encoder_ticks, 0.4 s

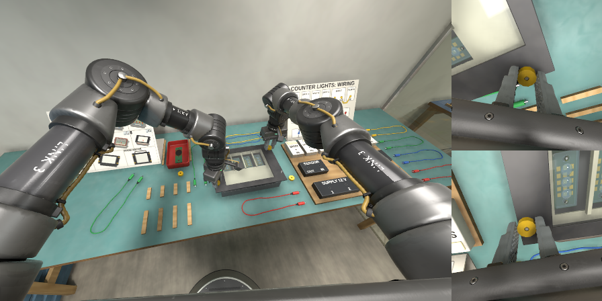R joints 85 4 -122 24 -71 27 104, 685 -250 940, 0 0 -100, -21 98 0, 25. L joints 99 -6 -129 90 -50 9 -112, 495 15 940, 0 0 -100, -89 46 0, 25. Torso joints 838. Base. Camera 129 -4 1533, 67 -3 -74, -5 -100 0
3013,2092,663,2320,1244,2351,3234,25,3179,1984,583,3067,1474,2156,772,25,838,0,0,2048

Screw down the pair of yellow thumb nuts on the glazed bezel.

3003,2082,657,2290,1243,2361,3305,20,3169,1987,590,3061,1466,2149,677,19,842,0,0,2048
